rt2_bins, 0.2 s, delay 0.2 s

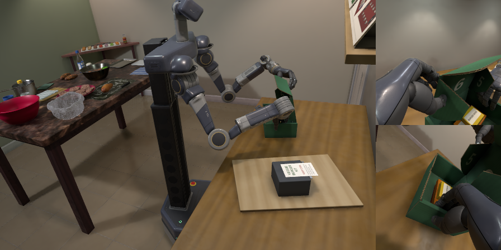R 489 -96 64, -3 17 -99, 4 99 16, 4, tips 14 39 124, 22 57 126, 3 59 125, -12 62 121, -28 64 109. L 543 117 192, 4 -77 -64, -88 27 -39, 20, tips 14 -30 123, 21 -65 125, 4 -65 125, -12 -61 122, -28 -63 109. Base. Camera 417 -1291 752, -27 83 -48, 96 24 -11

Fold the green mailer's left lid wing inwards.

0 127 127 130 133 129 129 232 129 125 128 128 130 128 128 131 128 128 131 128 128 131 128 128 128 128 128 128 128 187 128 129 128 128 128 128 128 127 128 128 128 128 128 128 128 128 128 128
